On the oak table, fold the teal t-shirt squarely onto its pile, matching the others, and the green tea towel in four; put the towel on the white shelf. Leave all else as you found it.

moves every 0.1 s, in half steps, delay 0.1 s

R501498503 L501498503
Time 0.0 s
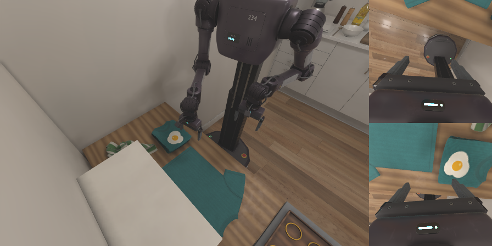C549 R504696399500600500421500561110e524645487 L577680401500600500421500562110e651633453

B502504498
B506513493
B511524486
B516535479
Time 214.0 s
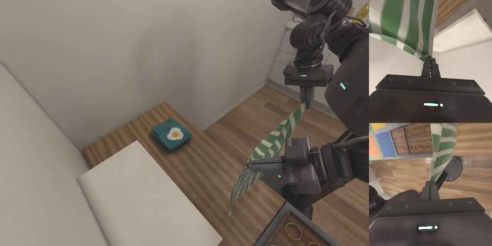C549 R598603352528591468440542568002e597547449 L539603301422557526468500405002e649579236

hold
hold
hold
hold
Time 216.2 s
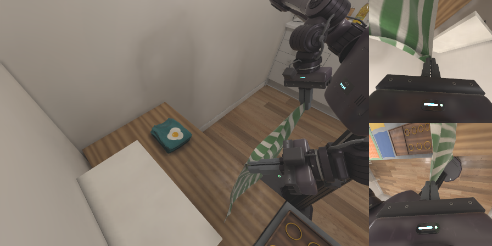C549 R598606353527591469440541568002e596549449 L539606301422558526468500405002e649579236

R502518508503500504500 L501518507498500499500
R501520510503500504500 L501518507
R501520510 L501520510
R501520512504500502500 L501520512501500498500
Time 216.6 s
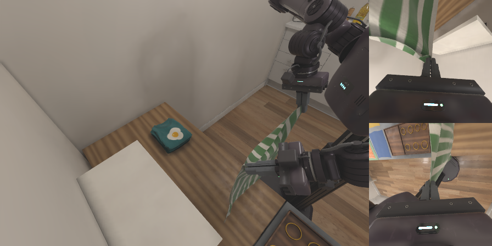C549 R598610355525592471439538569002e596550449 L539610302423558526468499405002e648579236

R500520513 L498518512
R499522515503500504500 L497520514
R495522518503500504500 L496522516
R492522519504502505500 L494522519498500499500
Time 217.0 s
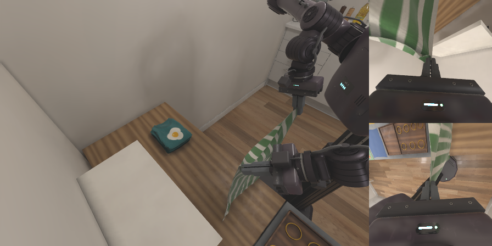C549 R597615357524593473438536570002e595551450 L538615305424559526468500405002e646578236

R491522520 L491520520
R490522522503500504500e503500504 L490522519
R489522521504500505500e503496504 L489522521
R487522520504500505500 L489520521501498498500
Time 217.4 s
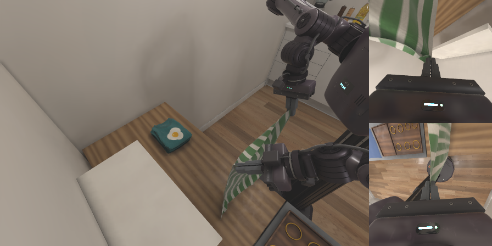C549 R595620361521595475437533571002e596552452 L535621308424560526468500405002e641575237

R487522520504500502500 L487520520
R485524524504500502500 L485522524498500499500
R481522526504500505500 L481522526498500499500
R479522530504500505500 L480522528
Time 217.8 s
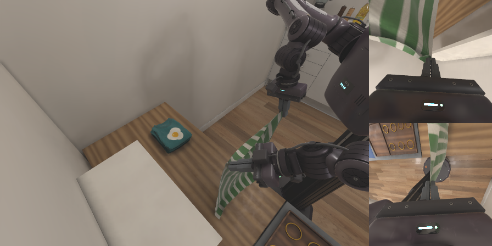C549 R591626365519596478436529572002e596553453 L531626313424561525469500405002e634571239

R479522530504500505500 L480522528498500499500
R480524528504500505500 L480522528
R480524528504500505500e506492506 L480522528499500497500
R478524529504502505500e510482503 L479522530
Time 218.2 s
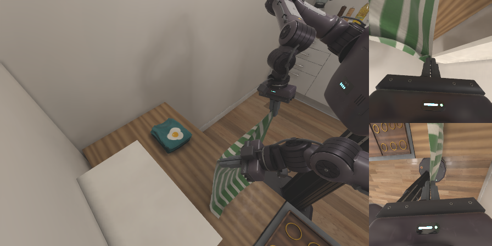C549 R586631371516597482435525572002e596554455 L526632319425562525468499405002e624568244

R477524531504502505500e505490503 L479522530
R478526532504500505500 L479524530498500499500
R478526532506500506500 L477526531499500497500
R477528531506500506500 L477528531
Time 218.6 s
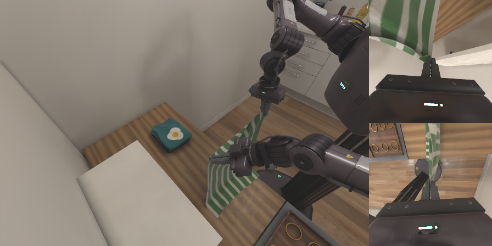C549 R580637377513598485435520573002e598552456 L521637325426563524468500405002e614567249

R477530531508500507500 L477528531
R476530532508500507500 L477528531498500499500
R476530532507500508500 L476528532499500497500
R475530534507500508500 L476528532
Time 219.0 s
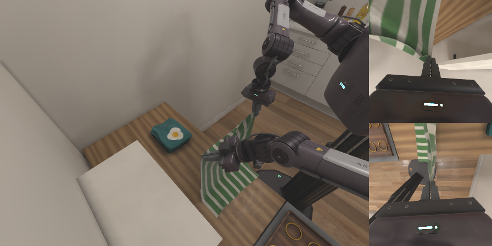C549 R574644384509599490434514574002e597554457 L515644332427564524468500405002e605568257

R475530534508500507500 L476530532
R476532532508500507500 L476530532498500499500
R474532531507500508500e496506495 L476530532499500497500
R476530532507500508500e496504495 L476532532499498497500
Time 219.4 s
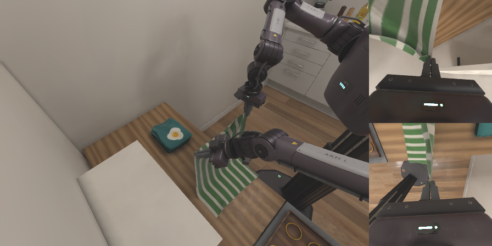C549 R568651391504600496434506575002e596557457 L509651339428565524468500405002e597571265

R477530531506500506500 L477530531
R477532531506500506500e493520501 L477528531498500499500
R477532531508500507500e491526500 L478532529499500497500
R477530531508500507500e492520498 L478532529
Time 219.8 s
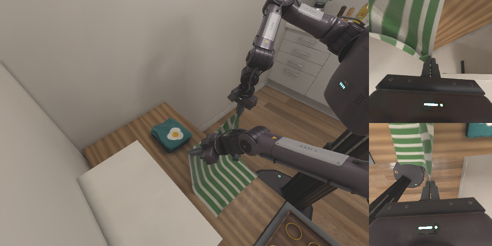C549 R562659398500600500433500575002e596559457 L503659346429567523468500405002e590575274

R478532529506500506500e493516496 L478530529499500497500
R476532528506500506500e493516496 L478530529
R476532528505500507500e492516493 L476530528
R478532529505500507500e494512494 L478532529500500500500
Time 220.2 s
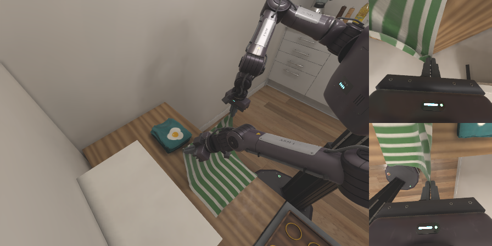C549 R556666405496600505434493574002e594563457 L497666352431569523468500405002e586580284

R477532531506500506500 L478532529499500497500
R478532529506500506500 L478532529
R478532529506500506500 L479532527
R476532528506500506500 L479532527498500499500
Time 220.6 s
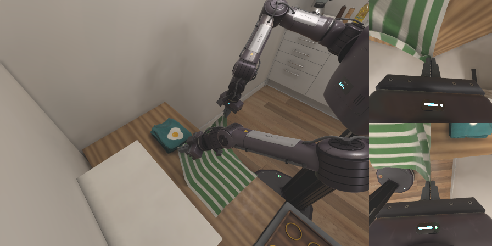C549 R550674412491599510434487574002e593566456 L491674359432570523468500405002e583586294

R480532525504500505500 L480530525
R488518514e495522497 L490516515
R500504504e496514498 L499502502
Re497506496
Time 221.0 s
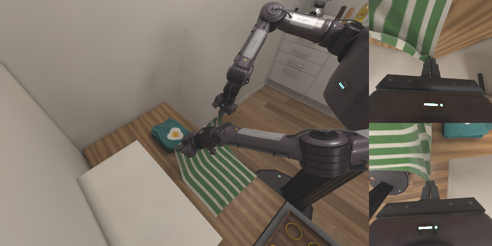C549 R545681417489599512434483574002e592570456 L486681365433570522468499405002e582592304

L506498497501500498500
L504498497
hold
hold
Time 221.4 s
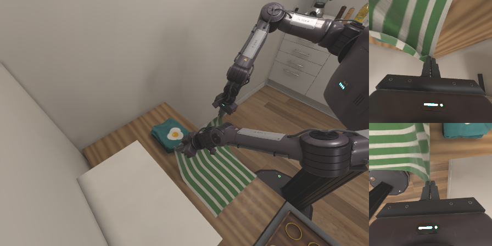C549 R546680417488599512434483574002e593570457 L486680364433571522468500405002e582593304

hold
R502498496 L504496497
L505496496
hold
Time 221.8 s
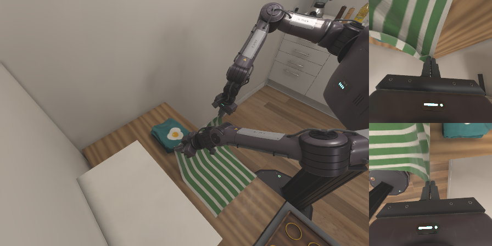C549 R545680417489599512434483574002e592570456 L486681364433571522468500405002e582593304

hold
R503498499
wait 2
L504498497
hold
R507496495 L507496492
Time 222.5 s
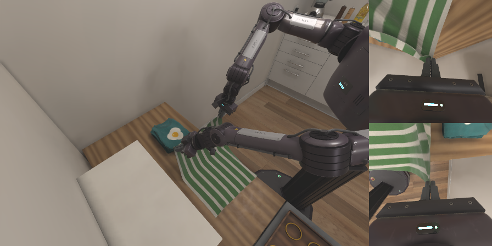C549 R546680416489599512434483574002e592570456 L486680364433571522468500405002e582592304

R516492484e496516498 L517490482
R523488474e496518498 L524486472
R531490469e495510493 L528486470500502500500
R529490468 L528488470500504500500
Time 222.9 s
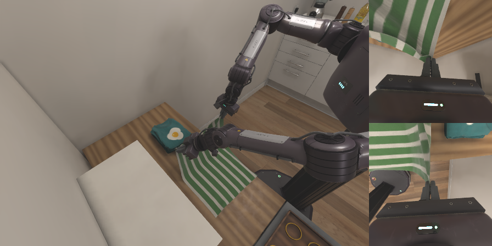C549 R548679413489599512435483574002e592572457 L489679361433571522468500405002e582590298

R529494468 L528492470501504498500
R528496470 L529494468499504497500
R528498470 L529496468498504499500
R531498469 L531498469498504499500
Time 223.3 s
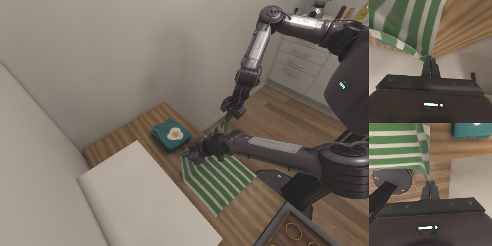C549 R554678406488599512435483574002e591572455 L495677354434572524465500406002e584586289

R531500467 L531500469499506497500
R531502467502500501500 L532502465499506497500
R531506464e487500466 L533506463499506497500
R533510463e487496461 L533508463499508497500
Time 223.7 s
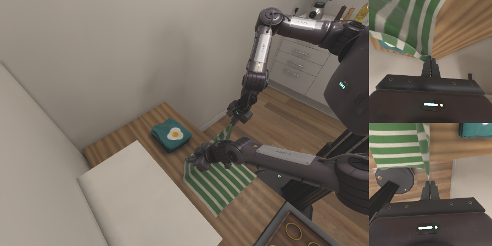C549 R560678399488598513435482574002e589573451 L501678347437573526462500408002e587584280

R533512463502500501500 L532510463499510497500e522512460
R532512463 L533512463499510497500e523514462
R533516463501500503500 L533516463497508496500
R531518467501500503500 L532516465497508496500e520512472
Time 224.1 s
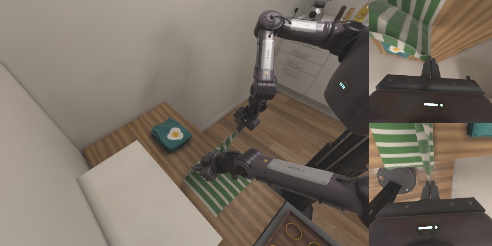C549 R567681391488598514435481573002e587573442 L508680338440574530455500411002e592585271

R530518471502500501500 L531516469498510495500e520514472
R528518470502500501500 L528516470497508496500e516510479
R527520471 L528520470497508496500
R526522473501500503500 L527522471499508497500
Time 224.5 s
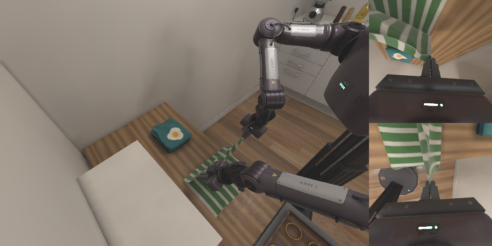C549 R573685383487598515435480573002e585578435 L514685330445577532450500414002e597586264

R527528476 L528528474497508496500e515518485
R525530475501500503500 L526530473497508496500e514524487
R525534475 L525532475497508496500
R522536476502500501500 L523534474497508496500
